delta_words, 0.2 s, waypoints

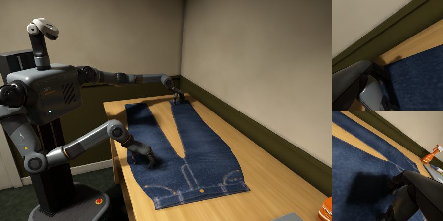R -93 649 806, 3 100 5, 100 -3 0, 53, tips 17 11 124, 27 81 125, 6 81 125, -15 75 121. L 118 650 1560, 4 100 -3, -84 2 -55, 61, tips 17 -5 124, 27 -83 124, 6 -80 124, -16 -80 121. Camera 668, 1 42 91, 100 -2 0

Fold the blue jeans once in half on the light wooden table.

R right 1 down 11 near 1 tipaway 0 close 2t500501500i500500500m500500500r500501500 L right 2 down 12 away 1 tipaway 0 close 15t500495500i500500500m500499501r500502500
